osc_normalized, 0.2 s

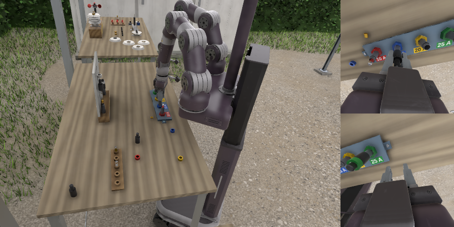R 398 -297 83, 0 1 -100, 47 -89 -1, 34. L 313 -73 83, 0 0 -100, 13 -99 0, 24. Base. Camera -107 1007 815, 25 -77 -59, -93 -36 8

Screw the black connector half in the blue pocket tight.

[0.000, 0.000, 0.000, 0.000, 0.000, 0.000, 0.29, 0.004, 0.002, -0.002, 0.004, -0.003, -0.616, 0.99, 0.000, 0.000, 0.000]
